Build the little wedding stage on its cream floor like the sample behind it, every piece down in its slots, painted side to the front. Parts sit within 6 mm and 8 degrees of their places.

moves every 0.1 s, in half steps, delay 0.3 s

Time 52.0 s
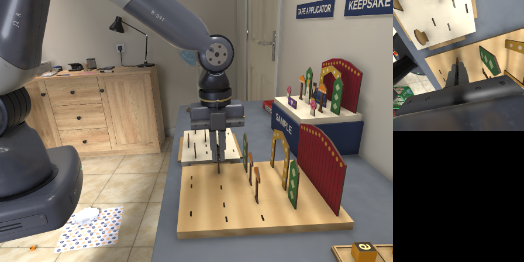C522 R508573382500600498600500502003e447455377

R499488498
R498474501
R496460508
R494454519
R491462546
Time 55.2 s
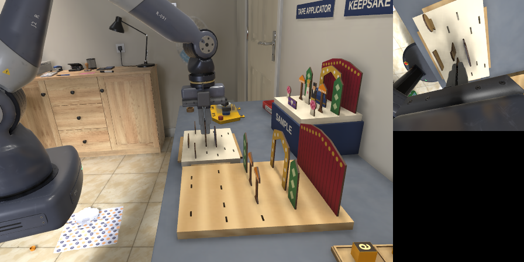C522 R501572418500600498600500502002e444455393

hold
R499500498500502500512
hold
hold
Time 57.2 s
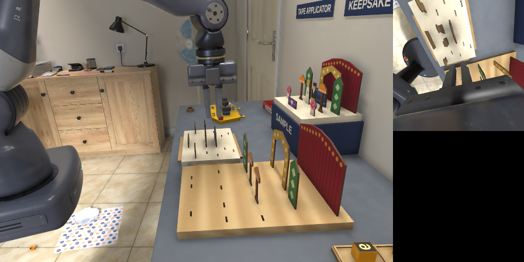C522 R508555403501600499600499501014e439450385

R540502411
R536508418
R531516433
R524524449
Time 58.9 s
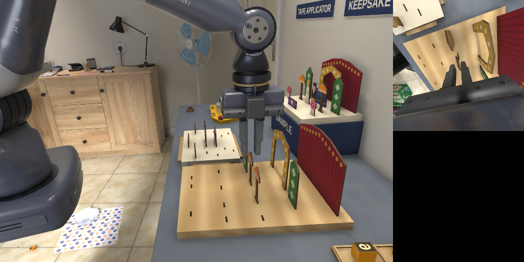C522 R524564369500600499600500501014e452458371

R499510498
hold
hold
R498498501500500500486
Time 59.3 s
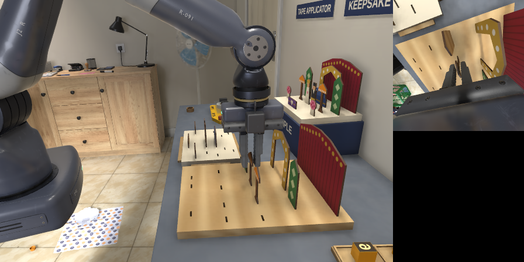C522 R524571369500600499600500502014e456461371

hold
hold
hold
hold
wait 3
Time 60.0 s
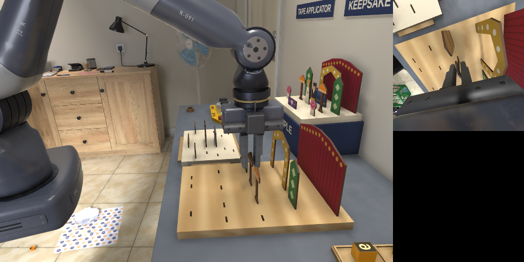C522 R523571369500600498600500502009e456461371

R497484499
R497468499
R499442498
R498422501
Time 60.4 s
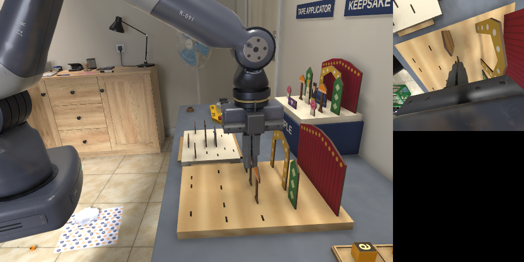C522 R523571369500600498600500502002e456461371

R496414506
R492418518
R482434545
R475450571
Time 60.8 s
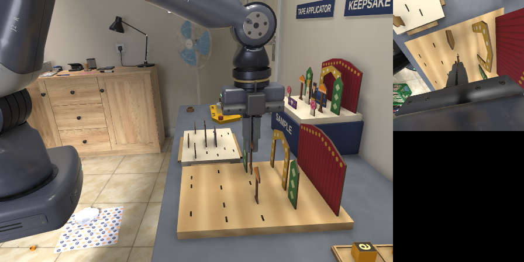C522 R523560369500600498600500502002e451457371

R469466588
R467478595
R465488596
R466494598
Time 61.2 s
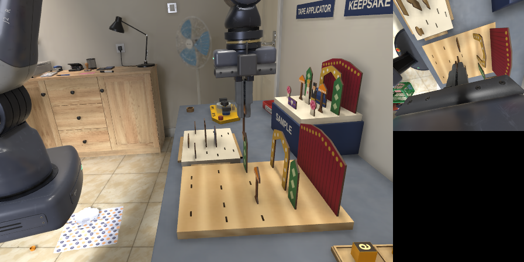C522 R520545378500600498600500502002e443452374

R466496600
R466498598
R465500596
R466502598
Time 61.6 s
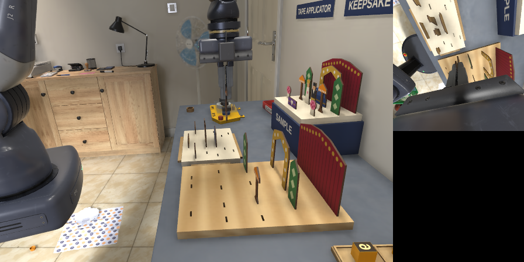C522 R513542400500600498600500502002e438450382

R468518593
R470538586
R477564566
R484578544
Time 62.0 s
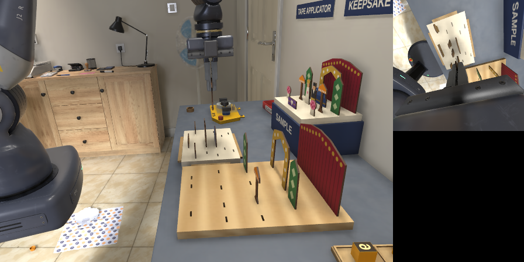C522 R506542422500600498600500502002e435450390

R492578524
R495566510
R498546501
R499528498
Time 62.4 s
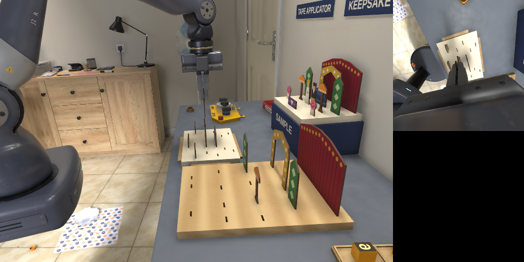C522 R501555437500600498600500502002e439454398

R499512498
R499504498
hold
hold
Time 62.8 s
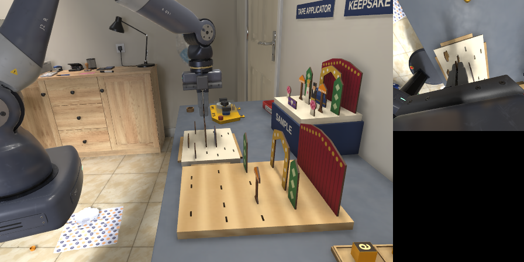C522 R501566438500600498600500502002e443458402

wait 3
R497500499
R497504499
R499506498
R499504498
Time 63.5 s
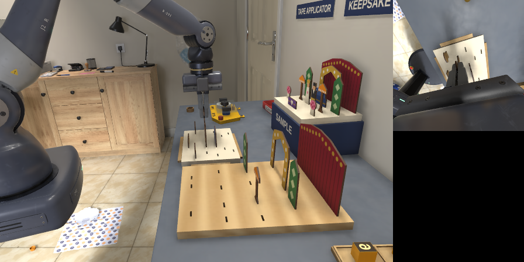C522 R501567438500600499600500502002e443458402

R499504498
R499504498
R499506498
R499506498
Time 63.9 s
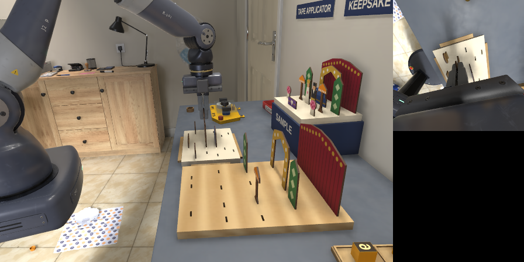C522 R501568438500600499600500502002e444458402

R497508499
R497508499
R499506498
hold
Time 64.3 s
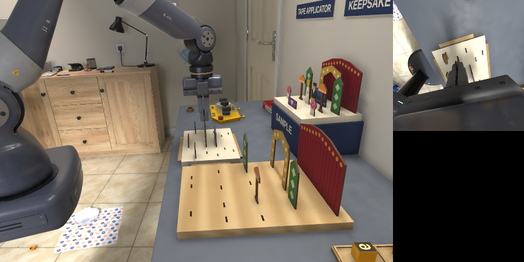C522 R501569438500600498600500502002e444459402

R499500498500502500512
hold
hold
hold
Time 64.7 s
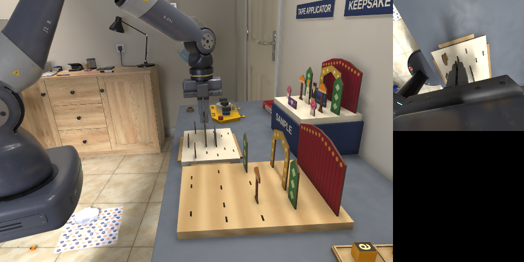C522 R501571438500600499600500502003e445460403

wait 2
R499484498
R499468498
R499450496
R500442489
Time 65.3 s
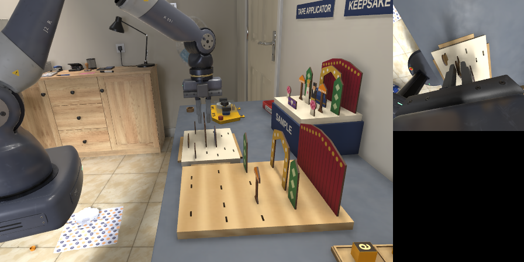C522 R501571438500600498600500501014e445460403

R508448465
R517464436
R523476413
R527482399
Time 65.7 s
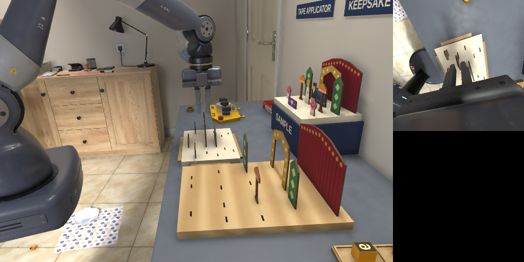C522 R501561438500600498600500501014e441456400

R527488394
R527494394
R528496396
R528498396
